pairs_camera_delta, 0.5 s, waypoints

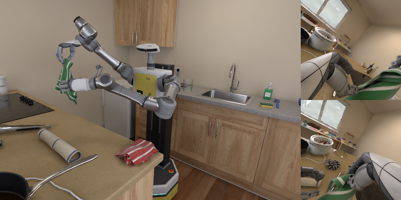R -494 -221 1029, -19 98 8, -86 -13 -50, 0, tips 18 44 132, 24 59 134, 7 60 134, -11 57 132. L -458 -90 987, -78 0 62, 61 -20 77, 43, tips 14 -21 134, 25 -80 135, 7 -81 136, -11 -81 131. Base. Camera 1400, 4 -96 -28

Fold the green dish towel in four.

R: position x=+0 y=+0 z=+0 thumb thumb_x=+0 thumb_y=+8 thumb_z=-3 index index_x=+0 index_y=-5 index_z=-1 middle middle_x=+0 middle_y=-1 middle_z=-1 ring ring_x=+0 ring_y=+0 ring_z=+0 | L: position x=-6 y=+3 z=+7 grip=-1 thumb thumb_x=+0 thumb_y=+0 thumb_z=+0 index index_x=+0 index_y=+0 index_z=+0 | base forward=+0 left=+0 turn_left=+0.0
